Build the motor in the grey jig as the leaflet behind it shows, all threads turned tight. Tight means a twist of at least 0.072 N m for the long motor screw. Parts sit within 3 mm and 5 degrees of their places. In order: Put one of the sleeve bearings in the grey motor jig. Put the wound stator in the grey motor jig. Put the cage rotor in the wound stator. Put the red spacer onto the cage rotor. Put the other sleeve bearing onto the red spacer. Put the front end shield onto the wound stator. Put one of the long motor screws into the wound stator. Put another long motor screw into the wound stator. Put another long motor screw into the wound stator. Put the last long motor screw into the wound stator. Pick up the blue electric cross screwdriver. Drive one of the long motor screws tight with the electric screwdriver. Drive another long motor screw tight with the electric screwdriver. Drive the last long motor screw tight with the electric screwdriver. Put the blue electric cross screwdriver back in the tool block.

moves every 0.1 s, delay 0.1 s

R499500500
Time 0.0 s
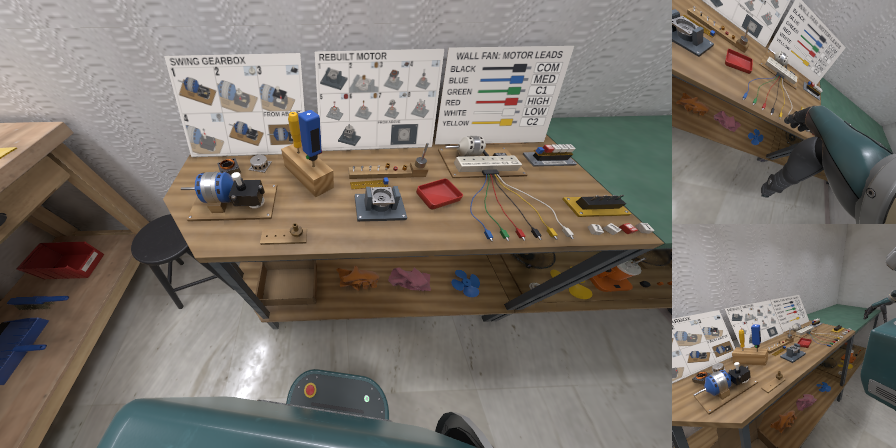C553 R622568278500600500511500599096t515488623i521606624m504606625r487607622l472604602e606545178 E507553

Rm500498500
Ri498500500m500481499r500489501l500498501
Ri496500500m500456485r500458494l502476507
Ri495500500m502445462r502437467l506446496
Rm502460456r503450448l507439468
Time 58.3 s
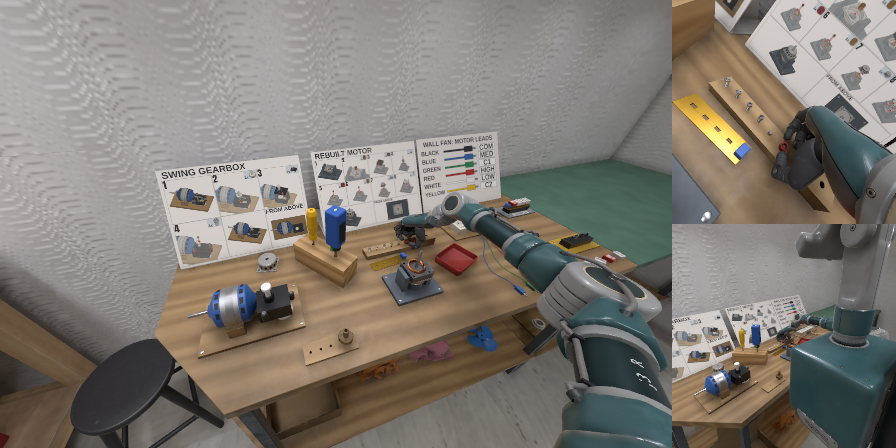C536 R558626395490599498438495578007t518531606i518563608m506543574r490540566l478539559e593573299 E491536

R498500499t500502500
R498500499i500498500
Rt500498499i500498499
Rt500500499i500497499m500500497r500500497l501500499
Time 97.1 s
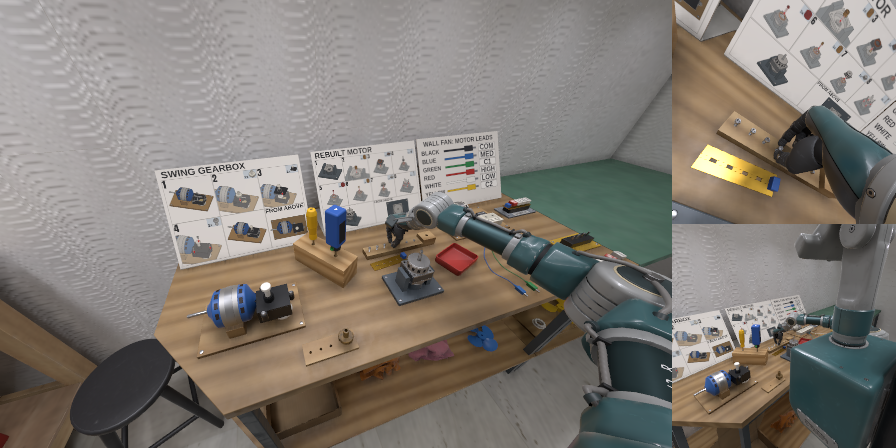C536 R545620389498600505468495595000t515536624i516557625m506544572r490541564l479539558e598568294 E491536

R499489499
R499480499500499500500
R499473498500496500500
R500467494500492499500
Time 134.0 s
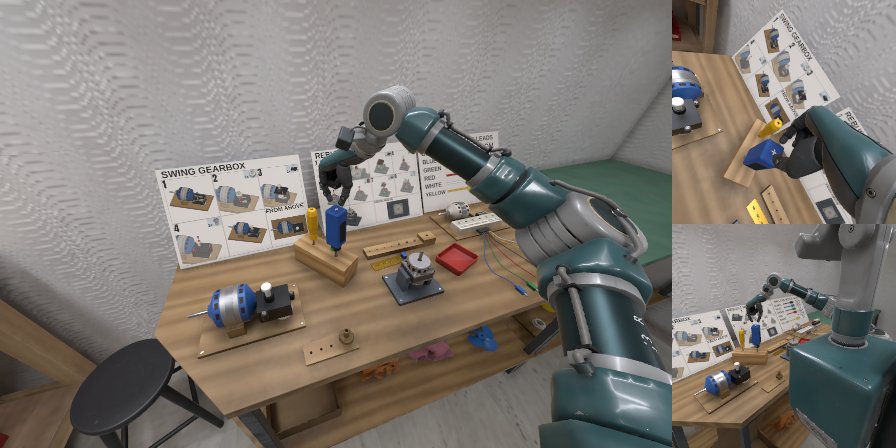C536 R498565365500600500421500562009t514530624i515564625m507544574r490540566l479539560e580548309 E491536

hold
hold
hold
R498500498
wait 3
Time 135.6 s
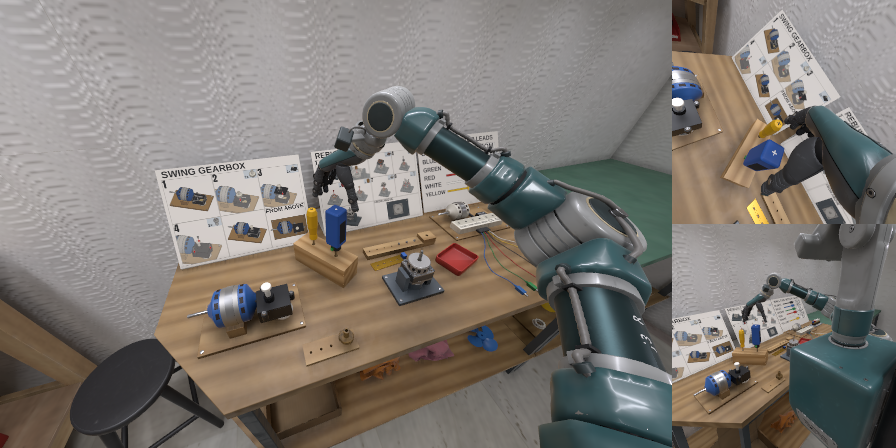C536 R498565365500600500421500562096t515488623i521605624m504605625r488602623l472601604e580548309 E491536

hold
hold
hold
Rr500501500
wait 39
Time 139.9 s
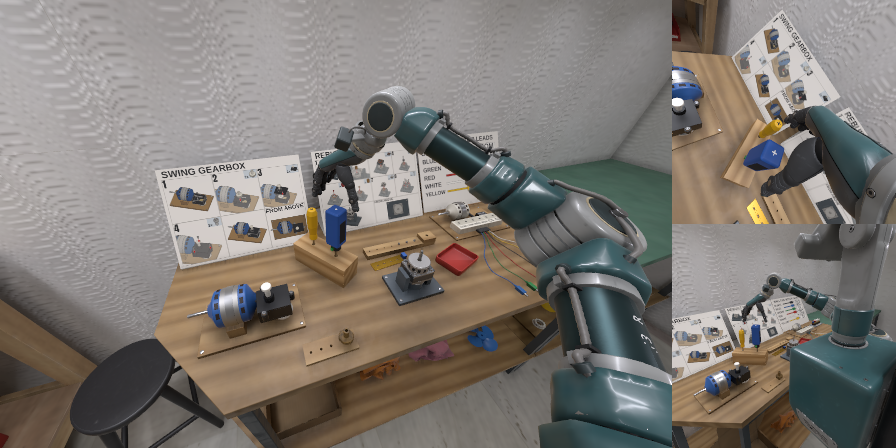C536 R498565365500600500421500562096t515488623i521606624m504606625r488607621l472603603e580548309 E491536

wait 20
R499507497500499500500t500508501i500493501m500497500r500496500l500497502
R499516496500498500500t500514501i500487501m500491500r500490500l500493504
R499524497501498500500t500515501i500486501m500488500r500487500l500490505
R499527499501498500500t500513500i500488500m500488500r500487500l500490504
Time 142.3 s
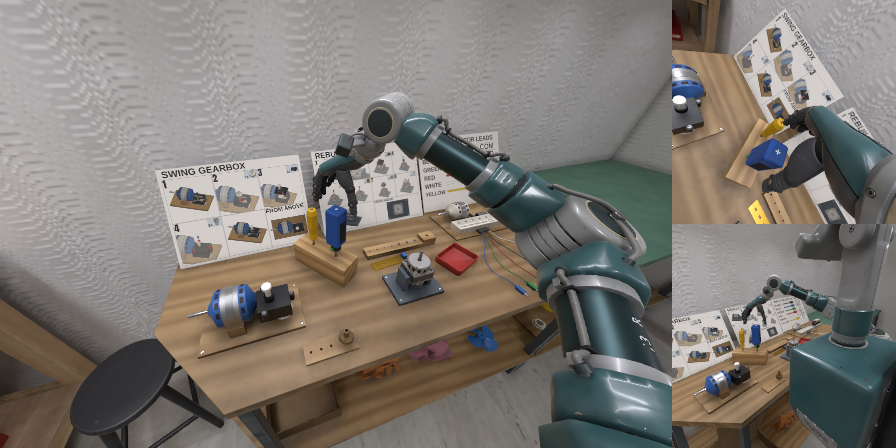C536 R498570364500600500420500560084t515499624i521595625m504600625r488600621l472598606e581552308 E491536

R499526499t500506500i500495500m500488500r500487500l500491503
R499522499t499505500i500496500m500495500r500494500l500497501
R499517498i500497500m500495500r500496500l500497500
R500512498t500503500i500499500m500501500r500498500
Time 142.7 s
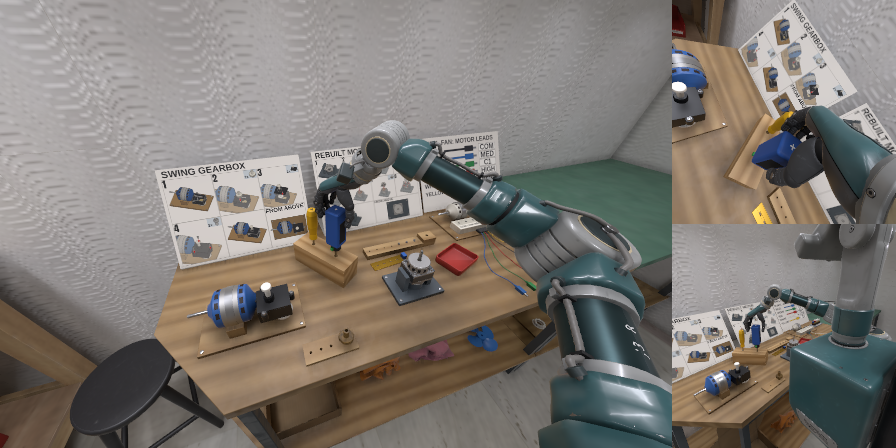C536 R498580364500600500419500559064t515508624i521587625m504588625r488587621l472589609e583557307 E491536

R499506499t500502500m500501500
R499502499t500501500i500499500m500499500
hold
hold
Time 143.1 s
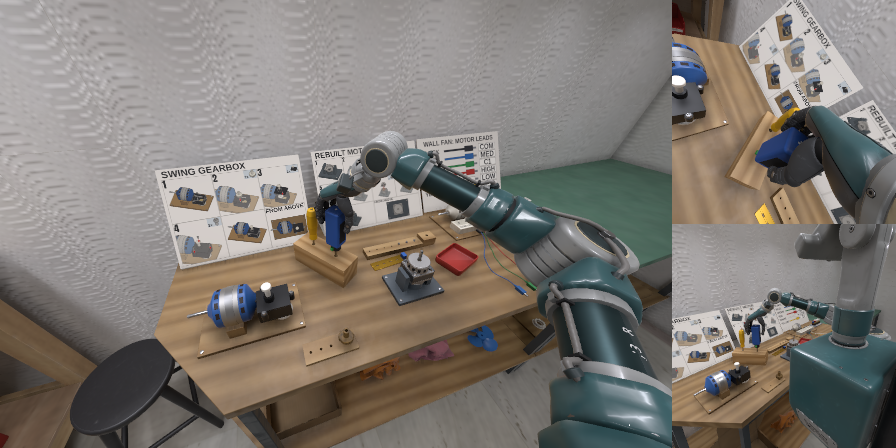C536 R498583364500600500419500559061t515510624i521585625m504587625r488585621l472587609e583558307 E491536

Rt500502500i500498500m500498500r500497500l500496500
Rt500505500i500495500m500495500r500495500l500494500
Rr500495500l500494500
Rt500504500i500495500m500495500r500495500l500494500
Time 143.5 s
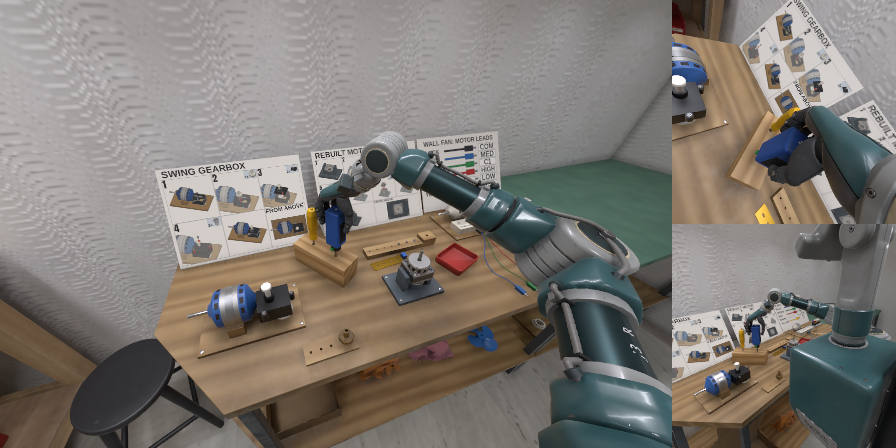C536 R498583364500600500419500559052t515514624i521580625m504582625r488580621l472580609e583558307 E491536

Rt500504500i500495500m500495500r500495500l500494500
Rt500504500i500495500m500495500r500495500l500494500
Rt500504500i500495500m500495500r500495500l500494500
Rt500504500i500495500m500495500r500495500l500494500
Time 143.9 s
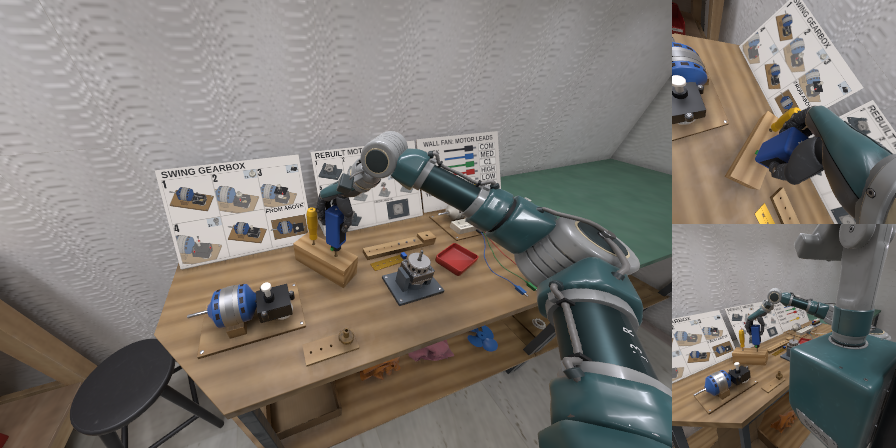C536 R498583364500600500419500559042t515518624i521575625m504576625r488574621l472573609e583558307 E491536

Rt500504500i500495500m500495500r500495500l500495500
Rt500499500i500499500m500495500r500495500l501495500
Rt500501500i500499500m500499500r500496500l501499500
Rt501517497i500492498m500497499r500499500
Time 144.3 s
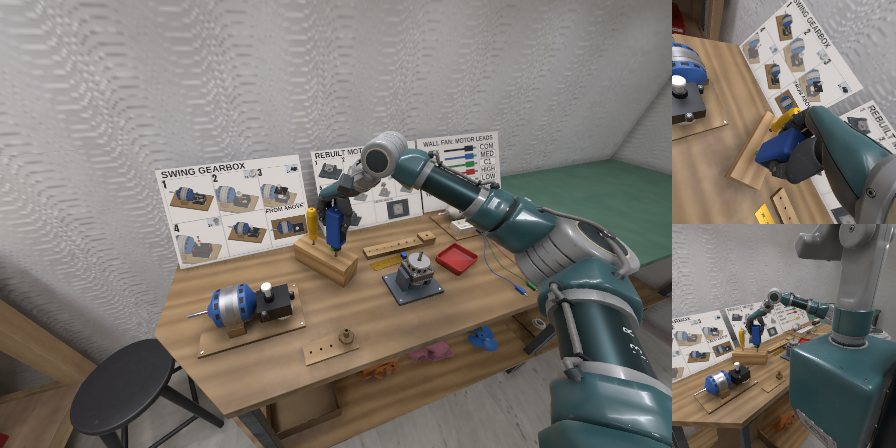C536 R498583364500600500419500559040t515517625i521573626m504572626r488569622l473567609e583558307 E491536

Rt503533491i499484496m500494498r500497499
Rt503536488i499482495m500492497r500496499
Rt503536488i499480495m500489497
Ri500479494l500499500
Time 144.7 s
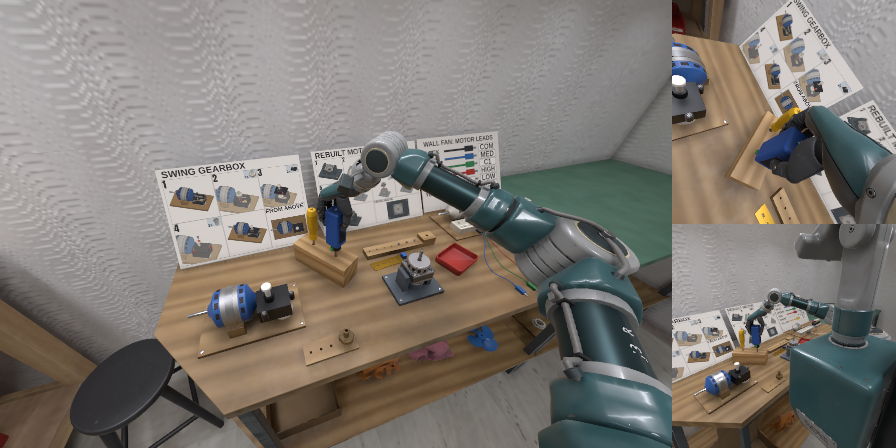C536 R498583364500600500419500559036t516521624i520572625m504572625r487570622l473568609e583558307 E491536

Rt502536487i500478493m500489496r501495499
hold
Rt502537486i499477493m500488496
R499498499t502539485
R499492499
R499484499i500477493e498491501
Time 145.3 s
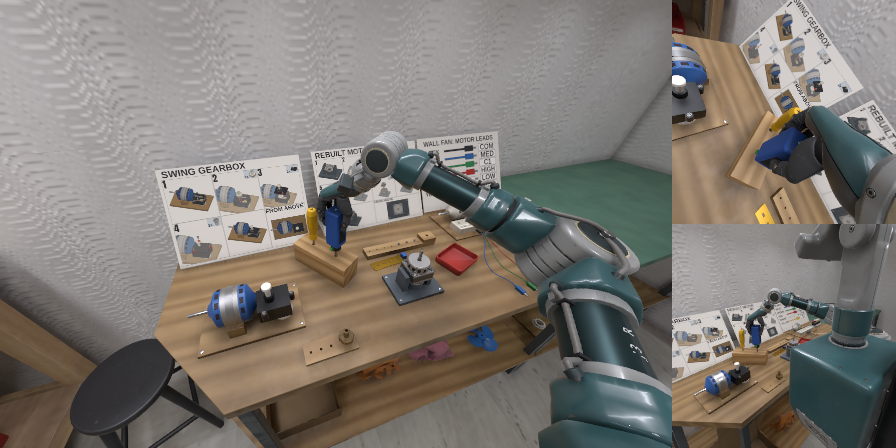C536 R498583364500600500419500559036t516521624i520572625m504572625r487569622l473567609e583557307 E491536

R499475498e496486502
R499468498
R499461498500501500500
R500459498500503500500
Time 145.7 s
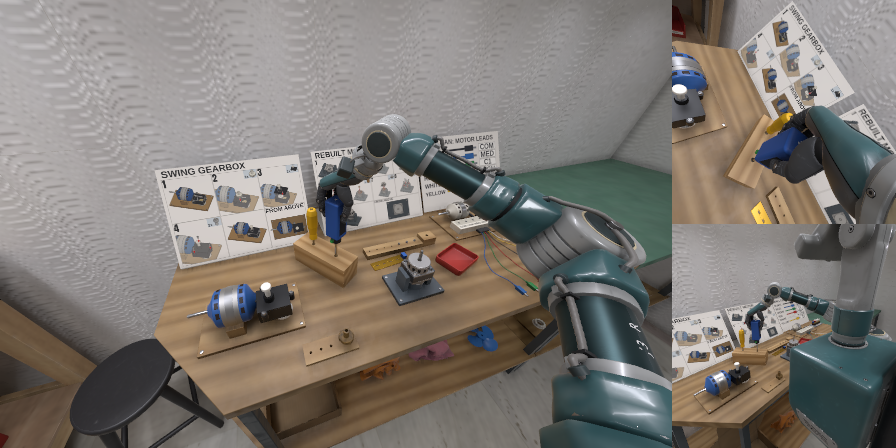C536 R498572364500600500419500559036t516521624i521572625m504572625r487569622l473567609e581551308 E491536

R509466497500509500500
R519475495500515500500
R526483494500518499500
R528487494500518499500
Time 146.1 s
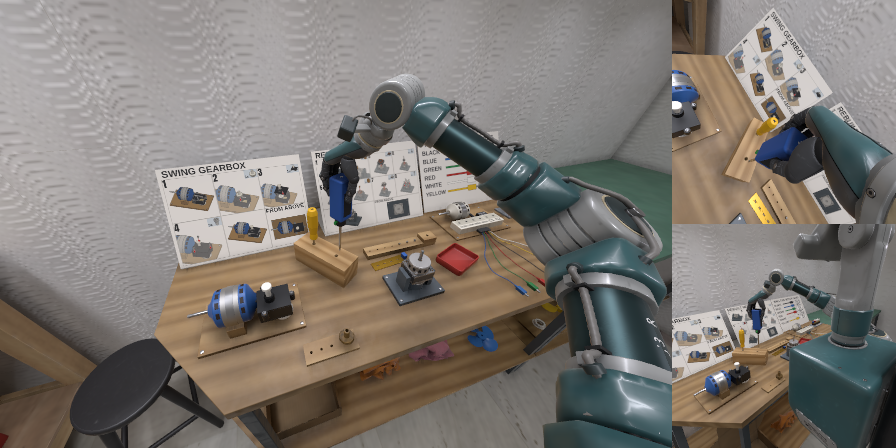C536 R504559363500600500430500571036t516521624i521572625m504572625r487569622l473567609e584545305 E491536

R528490494501518499500e518493486
R528491494501518500500e518492485
R528491493500518500500
R529491493500518499500
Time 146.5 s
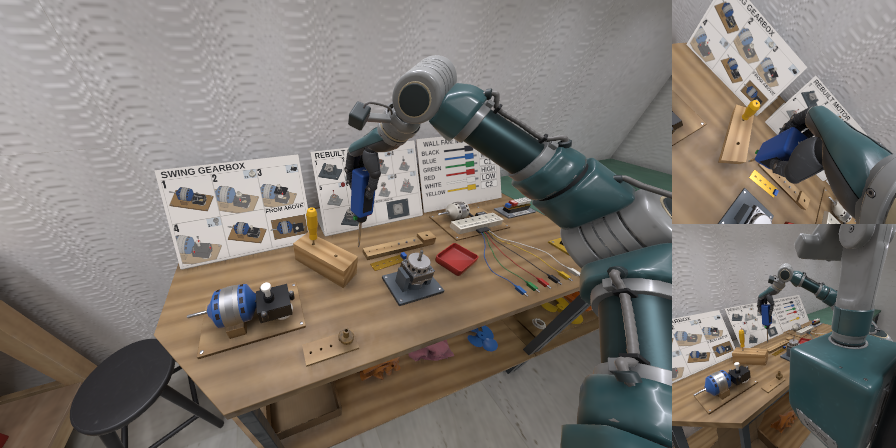C536 R516556361500600501452499588036t516521624i521572625m504572625r487569622l473567609e592543299 E491536

R529492493500518499500
R529493494500518499500
R529493494500518500500t501539485m501488496r501494498
R528494493500518500500
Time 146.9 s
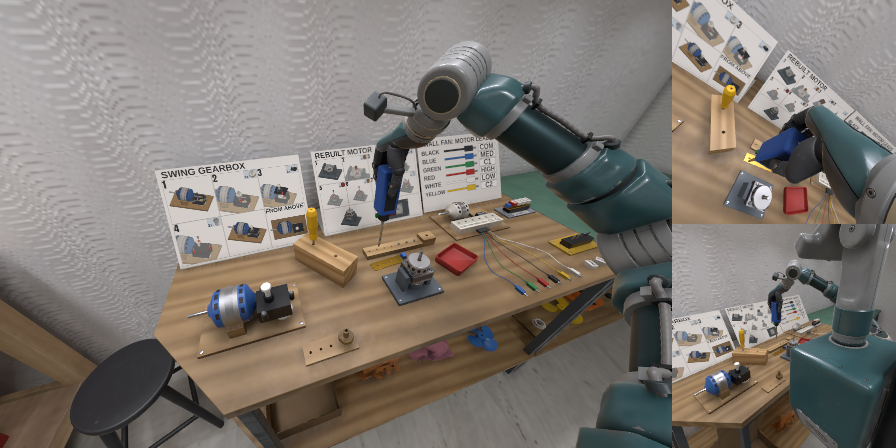C536 R531553358500600500480500598036t515521624i521572625m504572625r487569622l473567609e597542294 E491536

R529496493500518499500
R527499494500517499500
R518505495500513499500
R509510497500508499500
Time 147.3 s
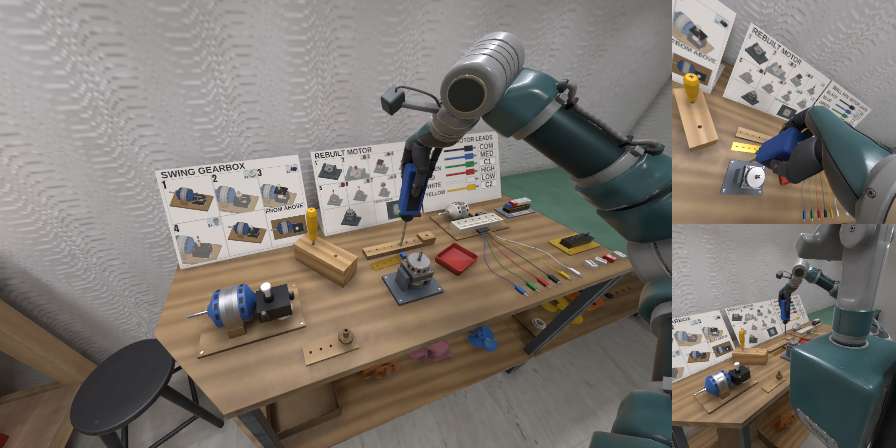C536 R541553357500600501503499600036t515521624i521572625m504572625r488569621l473567609e601543290 E491536

R503508498
hold
R499498499500500500500
hold
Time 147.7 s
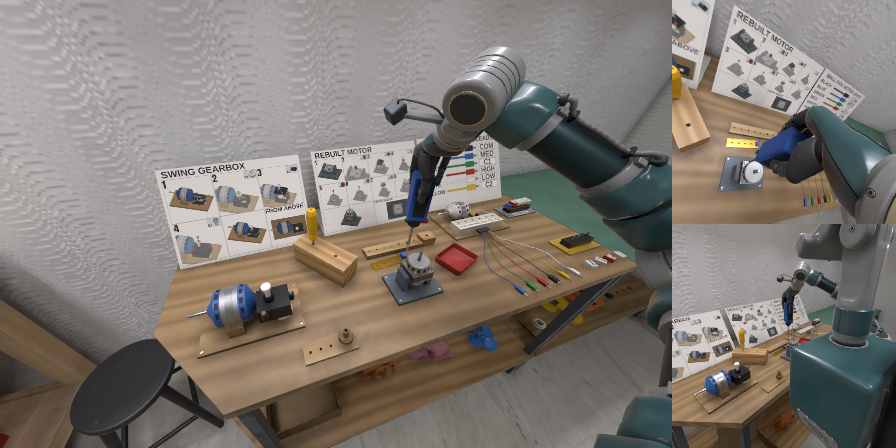C536 R543556356501600500507500600036t515521624i521572625m504572625r488569621l473567609e602544289 E491536

hold
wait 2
R500500498
R501503499
R501505499
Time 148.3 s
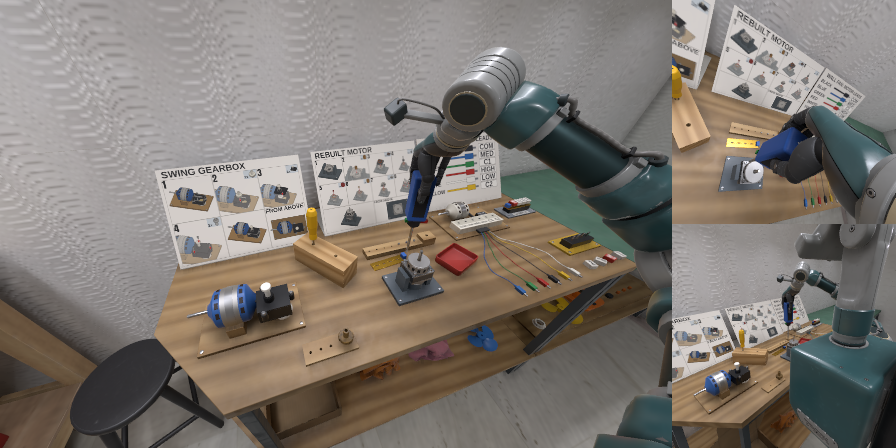C536 R544557356501600500507500600036t515521624i521572625m504572625r488569621l473567609e602544289 E491536

R500505499
R499505499
R498505499
R499506498
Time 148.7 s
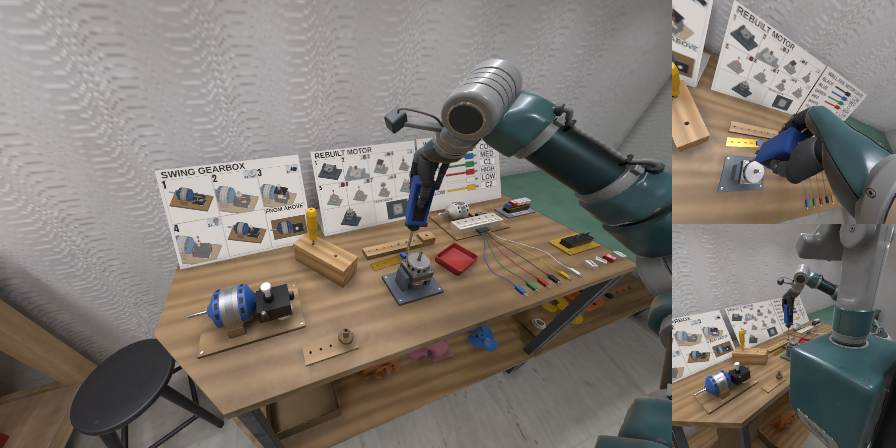C536 R543560357501600500507500600036t515521624i521572625m504572625r488569621l473567609e603545288 E491536

R499505498
R500505499
R499505499
R499506499
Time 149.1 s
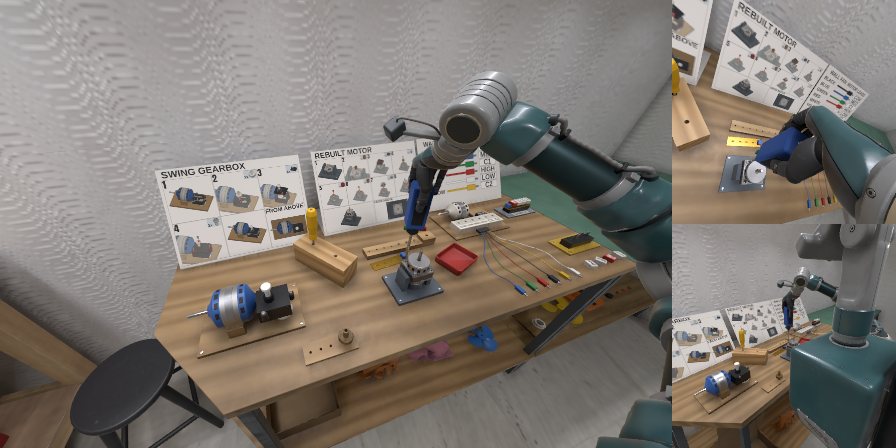C536 R544563356501600500507500600036t515521624i521572625m504572625r488569621l473567609e604547288 E491536

R499505499
R499505499
R499506499
R499507499
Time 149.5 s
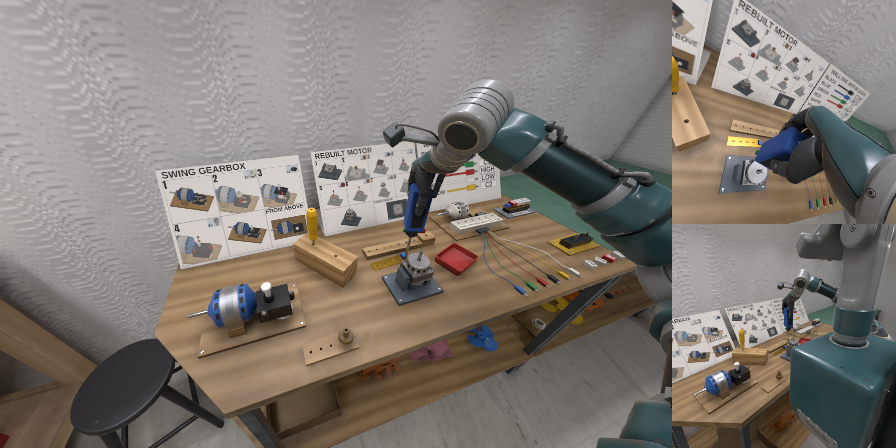C536 R544564357501600501507499600036t515521624i521572625m504572625r488570621l473567609e604548288 E491536

hold
hold
R500507499
hold
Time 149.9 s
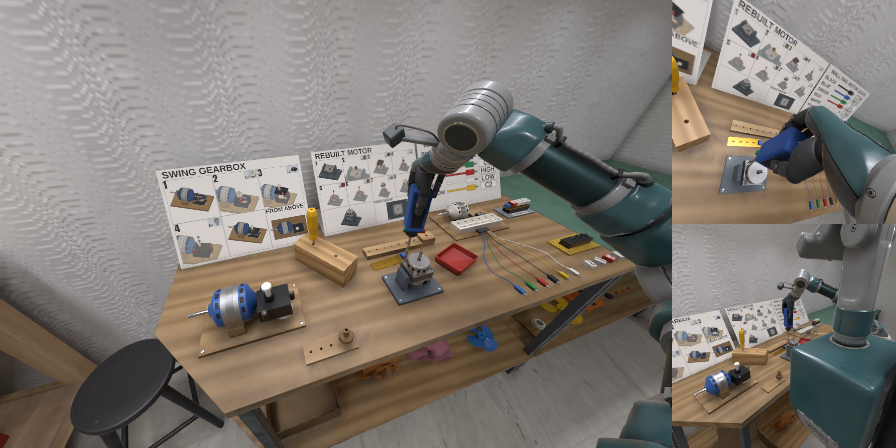C536 R544564357501600501507499600036t515521624i521572625m504572625r488570621l473567609e604548288 E491536

hold
hold
hold
hold
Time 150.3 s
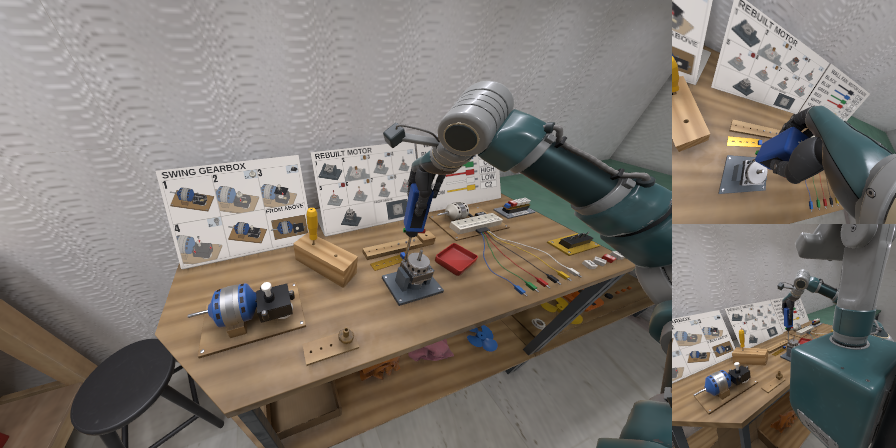C536 R544564357501600501507499600036t515521624i521572625m504572625r488570621l473567609e604548288 E491536

hold
hold
hold
hold
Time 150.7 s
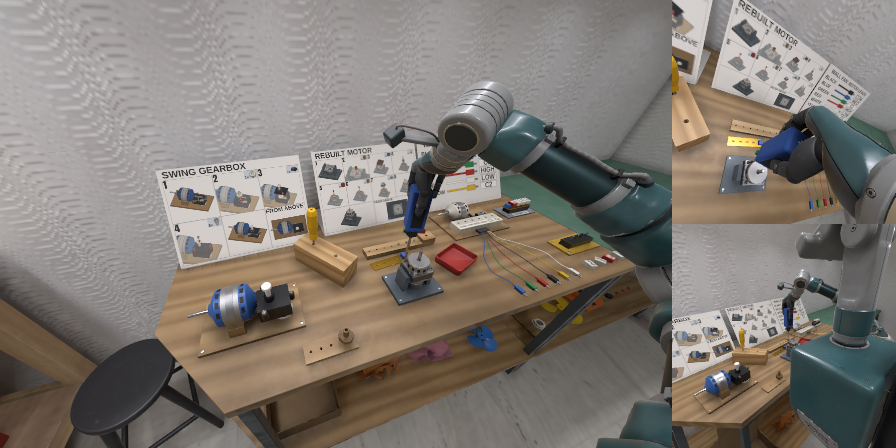C536 R544564357501600501507499600036t515521624i521572625m504572625r488570621l473567609e604548288 E491536

hold
R499507498
hold
hold
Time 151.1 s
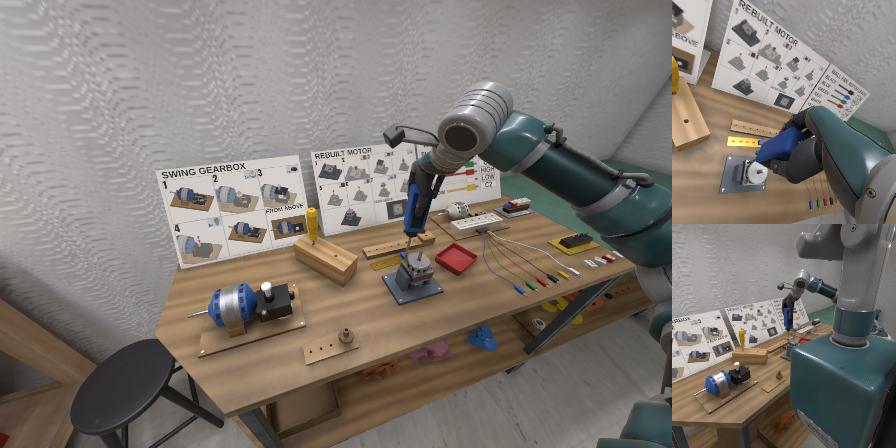C536 R544564357501600501507499600036t515521624i521572625m504572625r488570621l473567609e604548288 E491536

hold
hold
hold
hold
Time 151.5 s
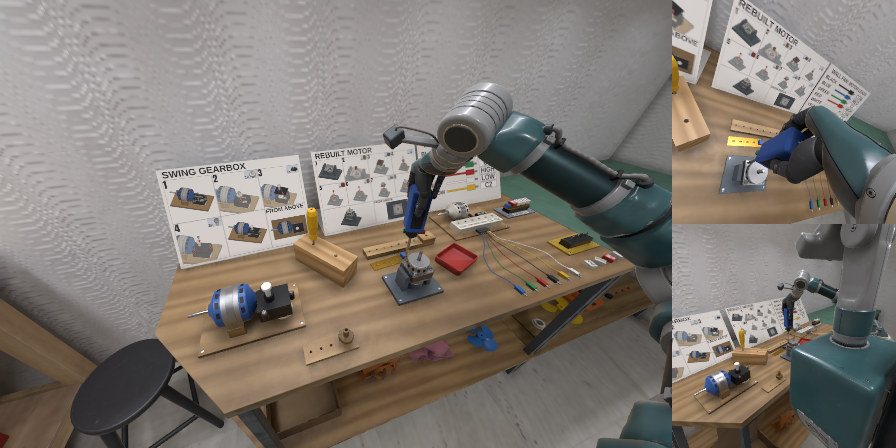C536 R544565357501600501507499600036t515521624i521572625m504572625r488570621l473567609e604548288 E491536

hold
R499507499499501500500
hold
hold
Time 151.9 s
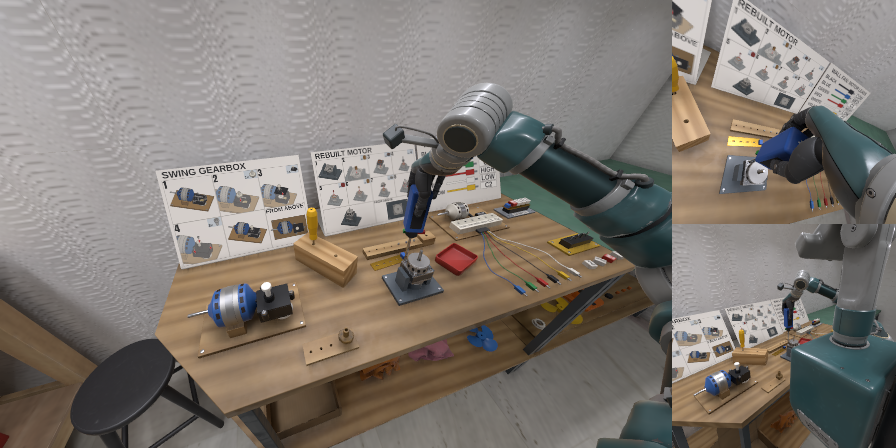C536 R544565357500600501508499600036t515521624i521572625m504572625r488570621l473567609e604548288 E491536

hold
hold
hold
hold
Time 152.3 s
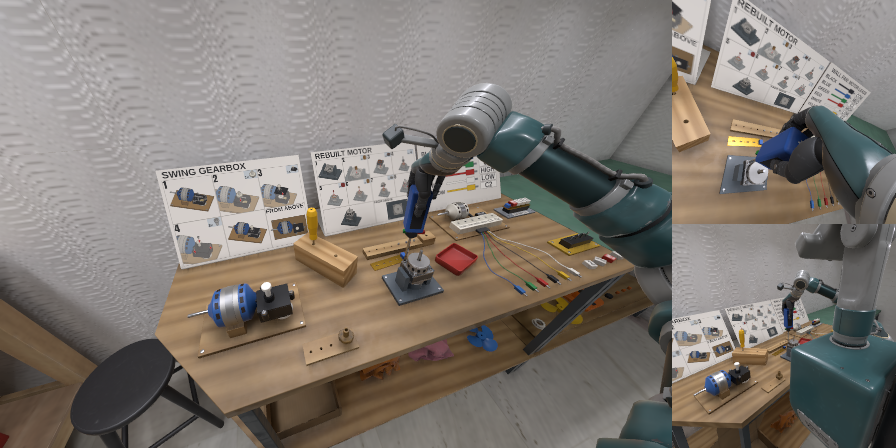C536 R544565357500600501508499600036t515521624i521572625m504572625r488570621l473567609e604548288 E491536

R500507498
hold
hold
hold
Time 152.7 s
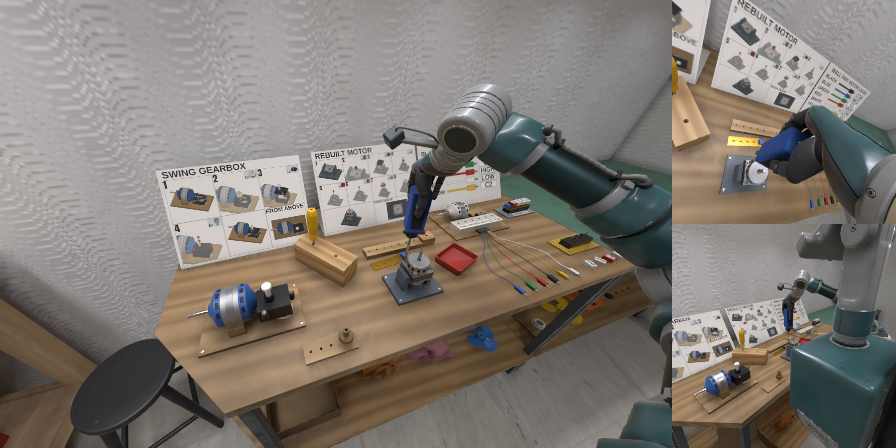C536 R544565357500600501508499600036t515521624i521572625m504572625r488570621l473567609e604548288 E491536

R499507499500501499500
hold
hold
Ri499479494r500494498
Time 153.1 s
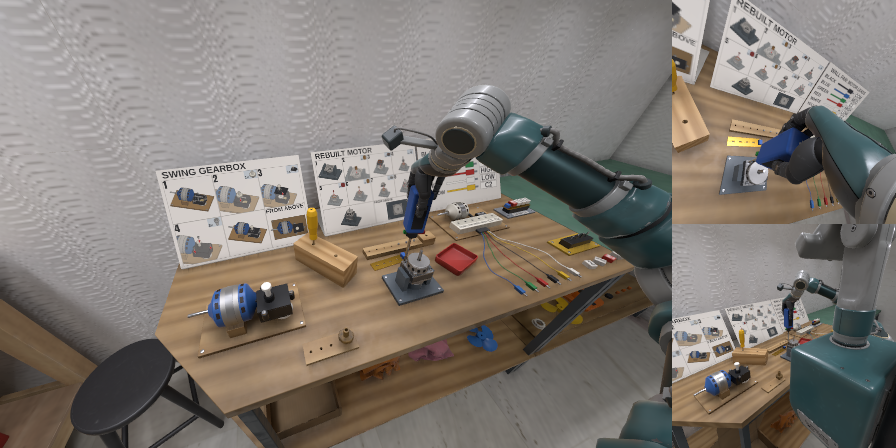C536 R544565357501600501508499600035t508520624i521569625m505573625r488572622l473567609e604548288 E491536

Rt510540486i499481495
R500498499500500500500t516541486i499484496r500493498
Rt522540486i499486496
Rt526541486m498486496
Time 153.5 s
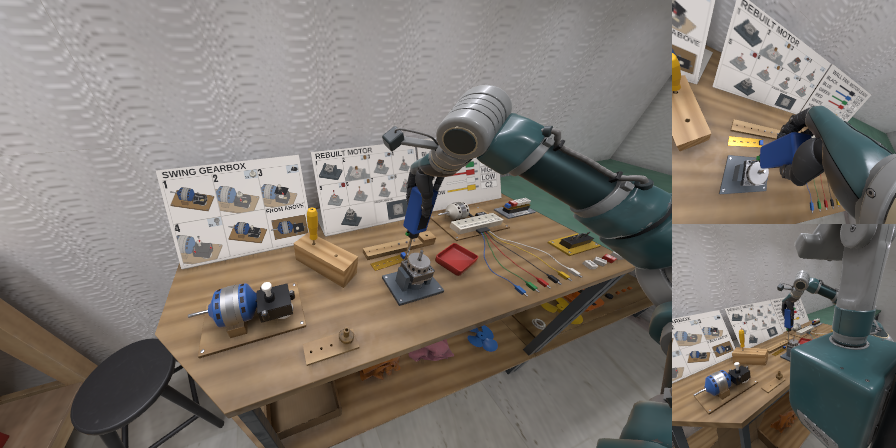C536 R543565357500600501506499600034t499521622i522565625m507573625r487571621l473567609e604548287 E491536

Rt527542485
Ri498484495
Rt517540484i497480493r501496499
hold
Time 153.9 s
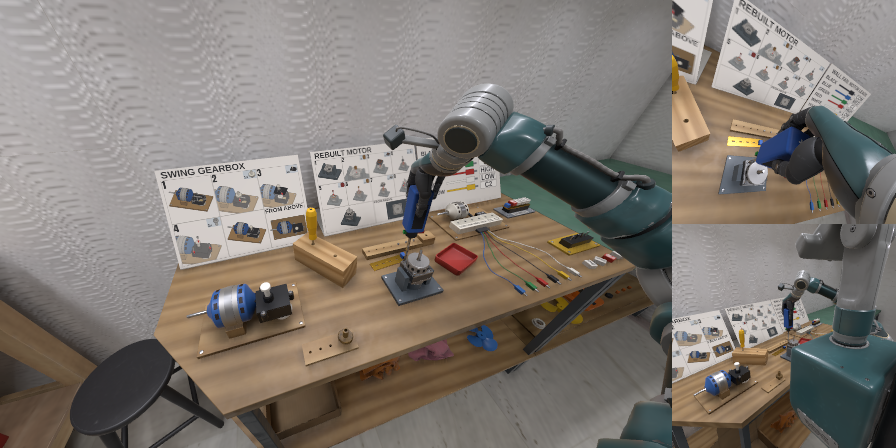C536 R543565357500600501507499600036t512522624i522571626m505574626r487568621l473567609e604548287 E491536

R498499499500500499500
R499499498500494499500
R499499498501488500500
R500499499501485500500t513539485i499477493m499484495r501497500
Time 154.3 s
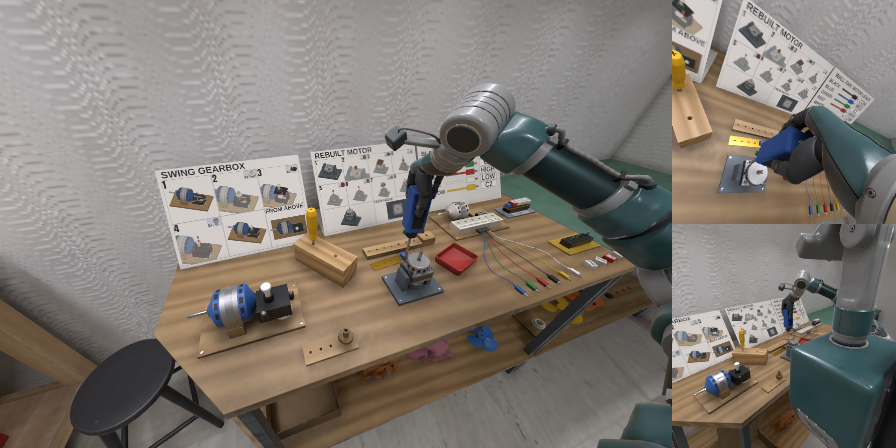C536 R543565357501600501497499600036t516522624i521572626m505574626r487567620l473567609e605549286 E491536

R500499499500485500500
R499498499500485500500t507538485i499475492m499485495
R499498498500484500500
R500497498501484500500t501537486i499473492m500487495r501500500
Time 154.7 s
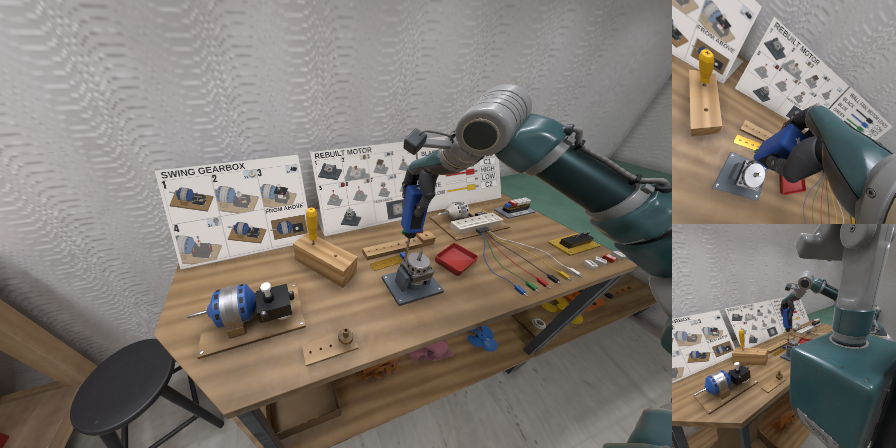C536 R543565357500600501473499596035t524523624i521574626m504572626r487562620l473567609e607550284 E491536

R500495498501484500500
R500494498500484500500t498537486
R500495498500485500500
R499497499500491501500t497537486
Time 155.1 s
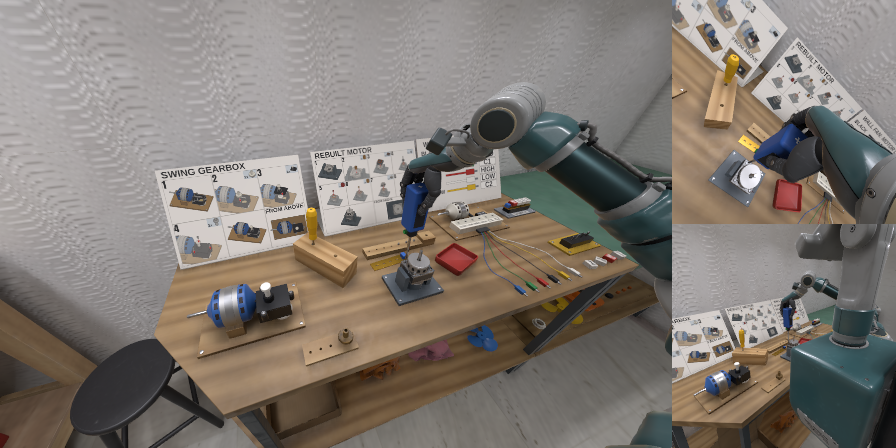C536 R544564356500600501451499587035t522523624i522574626m504572625r487562620l473567609e608551283 E491536

hold
Rt497537485
R499498498
hold
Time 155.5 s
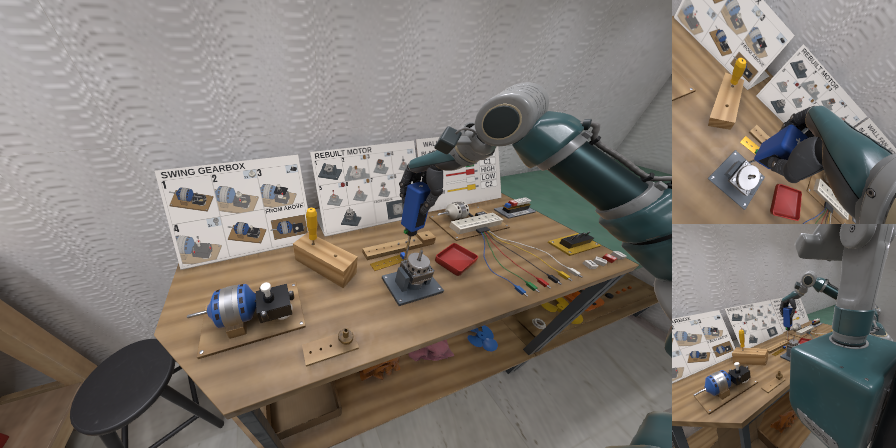C536 R544563356500600501449499586035t518522624i522573626m504573626r487564621l473567609e608552283 E491536

hold
R499494498500503499500
R499487498500508499500
R499482499501513499500t500537486i498474492m500485495e497491503
